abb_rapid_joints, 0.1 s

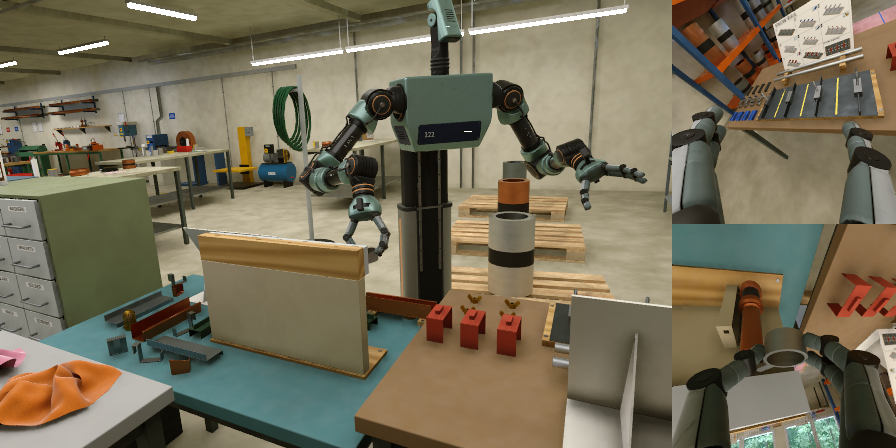R joints -4 44 116 31 -78 -40, 501 -408 270, 49 -10 -87, 48 86 17, 40, tips 0 -28 145, 12 27 146, -12 30 146. L joints -15 36 130 17 -42 76, 535 287 366, 91 -14 -39, -34 -79 -52, 126, tips 0 75 145, 12 -74 147, -12 -74 147. Torso joints 817. Base. Camera 1588 -693 614, -96 18 -23, 20 98 -6
T_ROB_R: MoveAbsJ [-4.2,44.4,116.1,30.9,-78.1,-40.2], vmax, fine, tool0;
T_ROB_R: g_MoveTo 40.1;
T_ROB_R: Set_thumb [0.0,-28.4,144.9];
T_ROB_R: Set_index [11.5,27.4,146.1];
T_ROB_R: Set_middle [-11.5,30.3,146.4];
T_ROB_L: MoveAbsJ [-15.4,35.6,129.7,16.6,-42.4,76.1], vmax, fine, tool0;
T_ROB_L: g_MoveTo 126.1;
T_ROB_L: Set_thumb [0.0,75.1,145.5];
T_ROB_L: Set_index [11.5,-74.1,146.5];
T_ROB_L: Set_middle [-11.5,-74.1,146.5];
Set_torso [816.9];
Set_base [0.0,0.0,0.0];

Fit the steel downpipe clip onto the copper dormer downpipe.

T_ROB_R: MoveAbsJ [-1.5,42.2,114.6,25.0,-82.7,-29.8], vmax, fine, tool0;
T_ROB_R: g_MoveTo 25.6;
T_ROB_R: Set_thumb [0.0,-3.3,136.1];
T_ROB_R: Set_index [11.5,8.6,140.1];
T_ROB_R: Set_middle [-11.5,8.4,140.3];
Set_base [-0.1,-0.2,0.0];
